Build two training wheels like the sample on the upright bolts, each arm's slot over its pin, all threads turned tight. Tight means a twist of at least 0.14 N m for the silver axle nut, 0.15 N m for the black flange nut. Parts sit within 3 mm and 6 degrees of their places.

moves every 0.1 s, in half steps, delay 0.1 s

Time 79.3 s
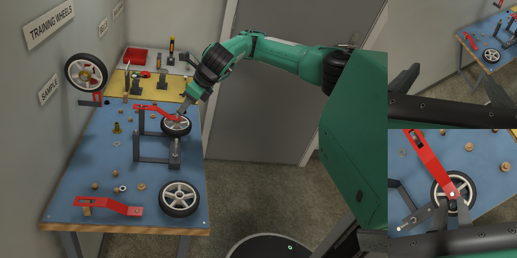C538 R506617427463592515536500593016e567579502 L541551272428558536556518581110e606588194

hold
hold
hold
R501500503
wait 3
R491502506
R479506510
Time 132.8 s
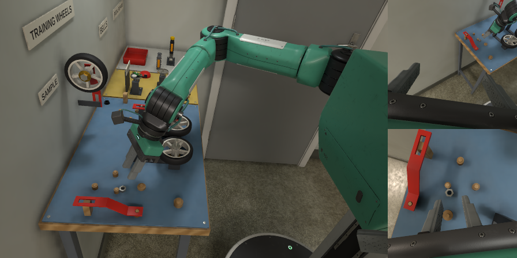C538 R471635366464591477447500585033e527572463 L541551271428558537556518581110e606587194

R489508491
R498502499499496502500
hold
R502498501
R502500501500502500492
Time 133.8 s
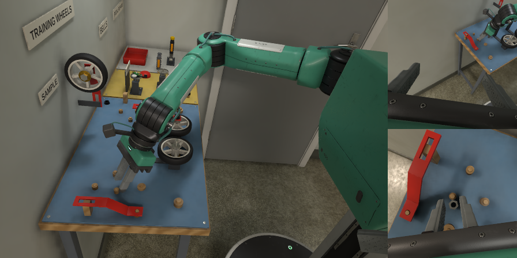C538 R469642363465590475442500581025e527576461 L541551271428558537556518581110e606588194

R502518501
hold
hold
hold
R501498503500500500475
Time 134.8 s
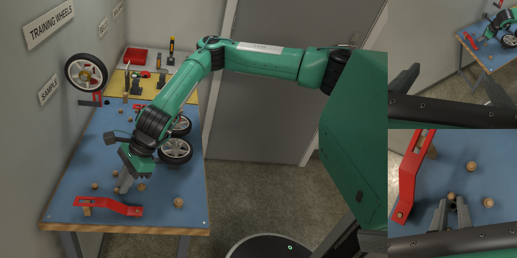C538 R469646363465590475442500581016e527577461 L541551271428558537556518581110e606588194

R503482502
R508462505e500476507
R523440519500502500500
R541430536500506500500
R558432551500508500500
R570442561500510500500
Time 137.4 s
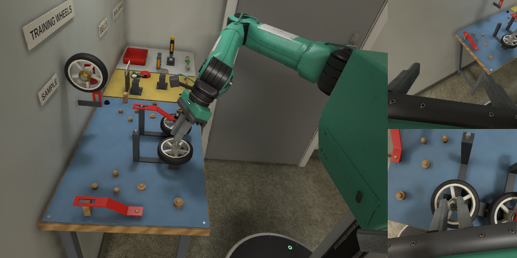C538 R503622395460590482459500591016e553565494 L541551272428558537556518581110e606587194

R502526501
R502524501
R502520501
hold
hold
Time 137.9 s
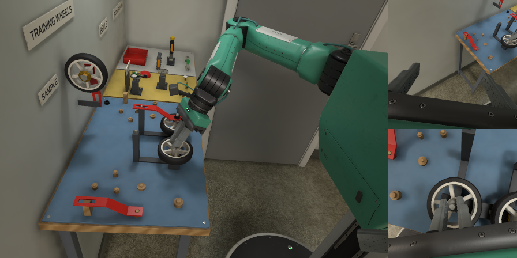C538 R503627395460590482459500591016e553567493 L541551272428558537556518581110e606587194

hold
R502502501500500500511
hold
hold
hold
R502498501504494500500
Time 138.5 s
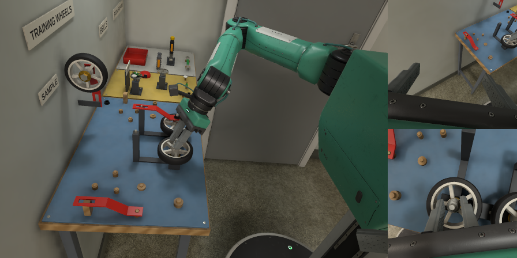C538 R503627395460590482459500591027e553567493 L541551272428558537556518581110e606587194

R502498501519462503500e489482491
R502496501536424504500
R502494501543404503500
R504498500544400502500e480468483
R504500500541398502500
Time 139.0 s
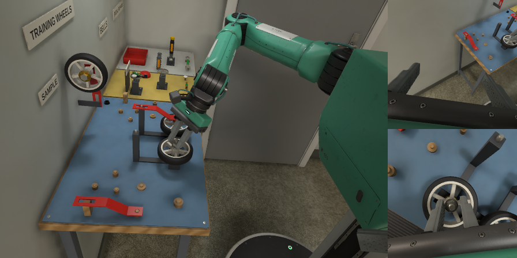C538 R503627395467593485419480555027e549561491 L541551272428558537556518581110e606588194

R503500502538396500500
R502500504536396499500
R503498502533394497500e481476478
R502498504530394498500
R501498503528394497500
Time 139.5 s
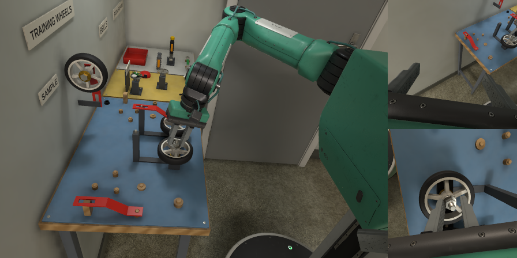C538 R503627395480598490411478460027e545555487 L541551272428558536556518581110e606587194

R501500503525394494500e483484482
R503500502521392492500
R504500500519392493500
R504502500517390492500e482492479
R503500502514392490500
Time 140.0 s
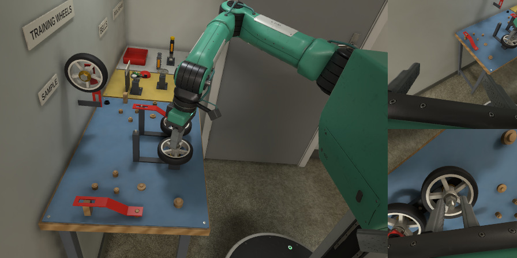C538 R504628395492600497483495401027e541553482 L541551272428558537556518581110e606588194

R503498502509398489500
R502498501504434493500
R502500501502474497473
hold
hold
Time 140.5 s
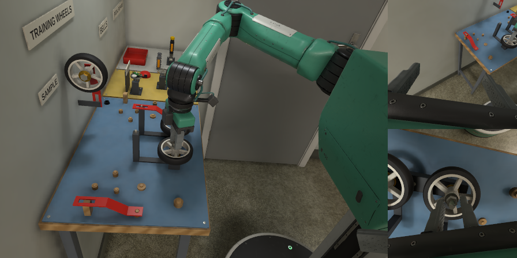C538 R504628396500600500541500409016e539553480 L541551272428558537556518581110e606587194

hold
R504500500500508500500
R504500500500546500500e498494496
R503500499500588500500
R503500499498610499500
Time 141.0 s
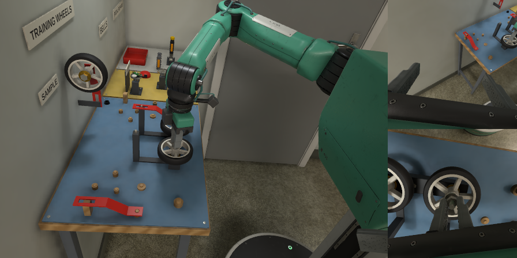C538 R504628396500600500521500402016e539552480 L541551272428558537556518581110e606588194

R503500499497614501500e500500500
R503500499497616501500
R504500498497616501500
R502500497497616501500e498498496
R502500497497616501500
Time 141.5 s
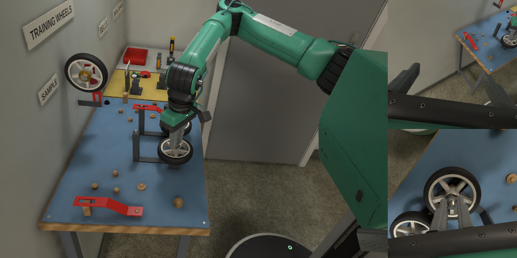C538 R504628396500600501427500431016e539551480 L541551272428558537556518581110e606588194

R502500497497616501500
R500500496497616501500
R500500496497616501500e498496496
R500500496497616501500
R499500494497616501500
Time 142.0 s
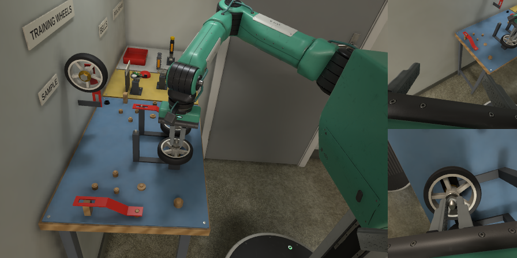C538 R504628396500600501404500527016e539550479 L541551272428558536556519581110e606587194

R498500496496616502500
R498500496496616502500e500500500
R496500495496616502500
R495500497499616502500
R495500497499616502500e498494496
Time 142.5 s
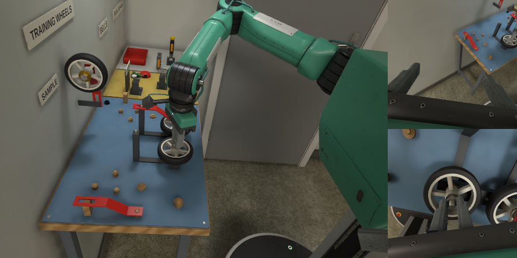C538 R505628396501600501474499596016e539551479 L541551272427558537556518581110e606588194

R495500497498616503500
R496500500498616503500
R496500500497616501500
R496498500499616502500e498496496
R496498500499618502500
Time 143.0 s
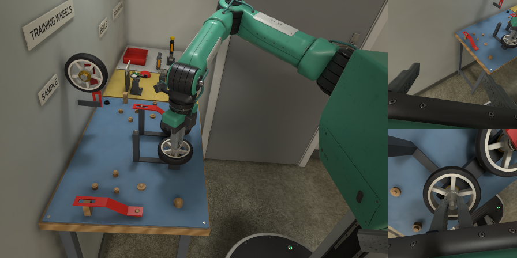C538 R504628395501600500569499572016e539550479 L541551271428558536556518581110e606587194

R496498502499610502500
R496498502499570502500
R498498503499528502500
hold
hold
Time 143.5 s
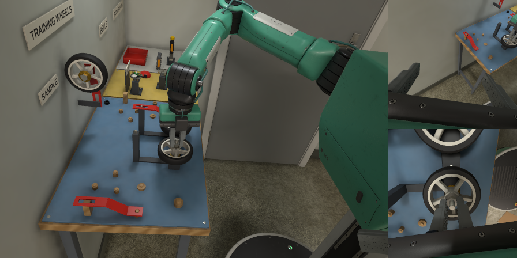C538 R504628395501600500598499518016e539550479 L541551271428558537556518581110e606587194

R499498502499502502510
hold
hold
hold
R502498501502492501500
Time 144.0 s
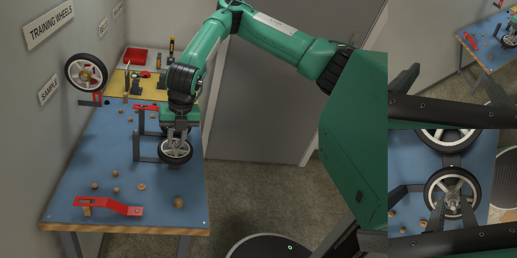C538 R504628395500600500598500518026e539550479 L541551272428558537556518581110e606587194

R502498501502452501500e498496499
R503500499500408500500
R502500501500384500500e501500503
R503500502502378501500
R502498501501378503500
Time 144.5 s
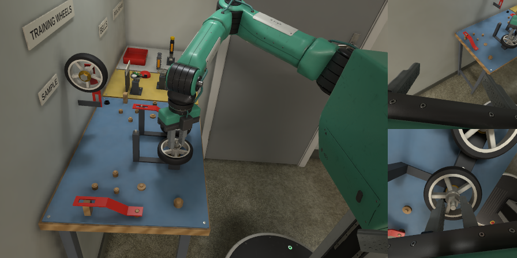C538 R504628395500600500567500574026e539550479 L541551272428558537556518581110e606588194

R502498501500380500500e501502503
R502498501500380500500
R502498501502378501500
R502500501501378503500e500502500
R502500501500378500500
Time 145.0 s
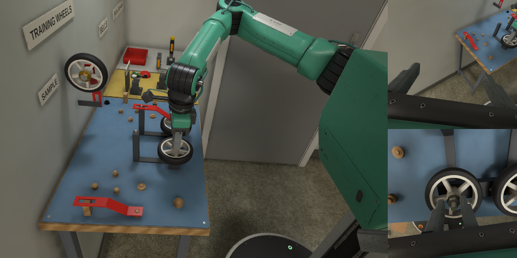C538 R504628395500600500465499594026e539551479 L541551272428558537556518581110e606588194

R503498502500378500500
R502498501502378501500e498502499
R502498501502380501500
R502498501500380500500
R503500502500380500500e500502500
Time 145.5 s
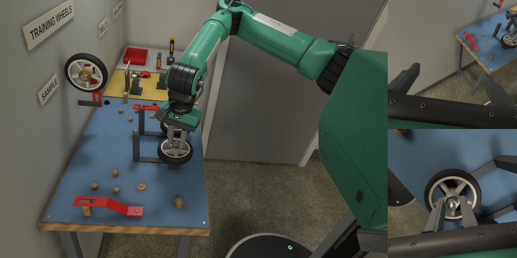C538 R504628395500600500401500513026e539552479 L541551272428558537556518581110e606588194

R502498501502378501500
R502498501502378501500
R502500501500378500500e500500500
R502498501500380500500
R502496501502380501500
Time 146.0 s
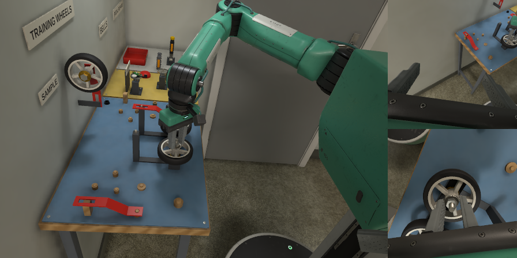C538 R504628395500600500443500418026e539551480 L541551272428558537556518581110e606587194

R502498501502378501500e498502499
R502500501500378500500
R502498501500380500500
R503500502502388501500e498502499
R502498501502426501500
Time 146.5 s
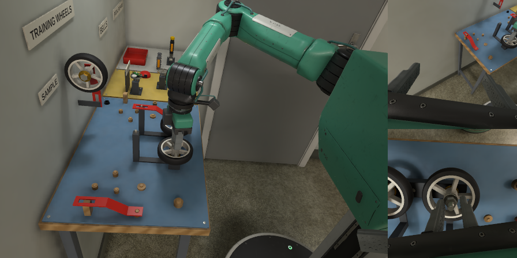C538 R504628395500600500546500411026e539552480 L541551272428558537556518581110e606587194

R502498501500470500474
hold
hold
hold
R503500499500508500500
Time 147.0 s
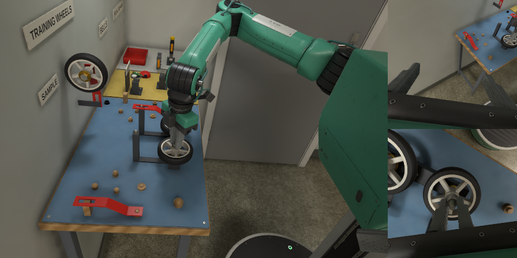C538 R504628396500600500565500424016e539552480 L541551272428558537556518581110e606588194

R503500499500548500500
R503500499498594499500
R503500499498618499500e498498496
R504500498498622499500
R504500498497622501500
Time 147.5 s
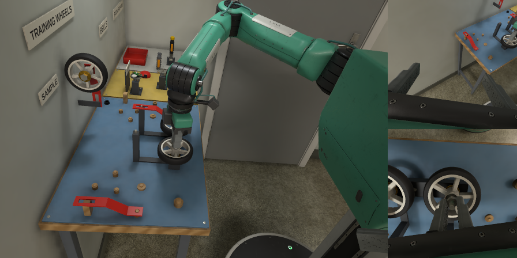C538 R504628396500600501505501400016e539552479 L541551272428558536556518581110e606587194

R504500498497624501500e500498500
R504500498497624501500
R505500496497622501500
R503500495496622500500e498500496
R503500495496622500500
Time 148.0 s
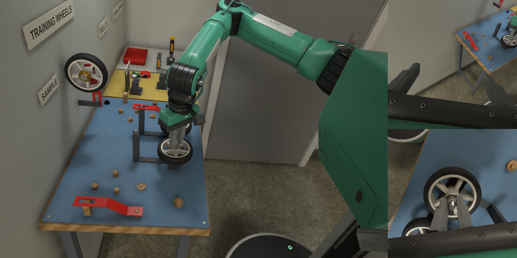C538 R504628396500600501414501449016e539551479 L541551272428558536556518581110e606587194

R503500495497622501500
R502500494497622501500
R502500494497624501500e498498496
R500500496496624502500
R499500494496622502500
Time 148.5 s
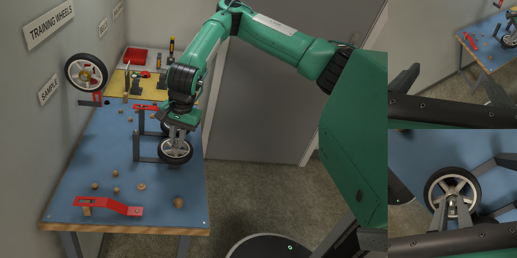C538 R504628396501600501415500553016e539551479 L541551272428558536556519581110e606587194

R499500494497622501500e498498499
R499500494497622501500
R498500496497622501500
R498500496497624501500
R498500496499624502500e498494496
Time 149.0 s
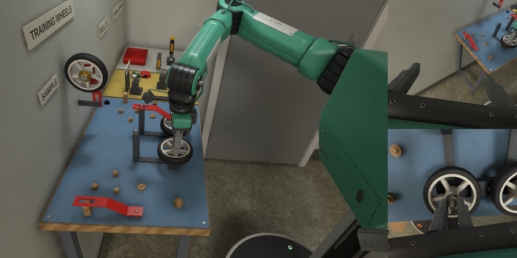C538 R505628396501600501507499600016e539551479 L541551272428558537556518581110e606588194

R498500499499624502500
R498500499498622503500
R498500499499622502500
R498500499497614501500e500496500
R500500500497574501500
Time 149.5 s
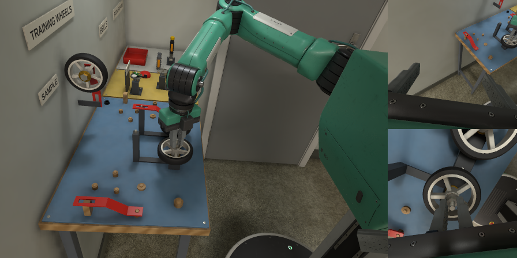C538 R504628395500600501592499540016e539550479 L541551272428558536556518581110e606587194

R500500500499530502500
hold
R500498500499502502500
hold
R500498500499500502510
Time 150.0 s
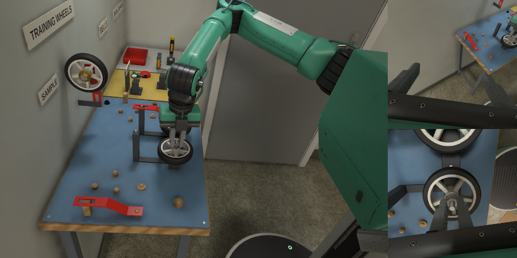C538 R504628395500600500598500518016e539549479 L541551272428558537556518581110e606587194

hold
hold
hold
R503500502500492500500
R503500502500452500500
R502500501502408501500
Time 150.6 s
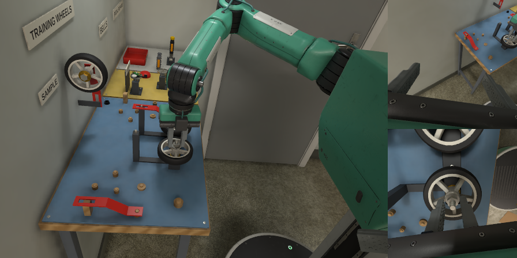C538 R504628395500600500597500524026e539550479 L541551272428558537556518581110e606587194

R501498503502384501500e498502499
R502498501500380500500
R502498501500380500500
R502500501502380501500e498502499
R502498501501378503500
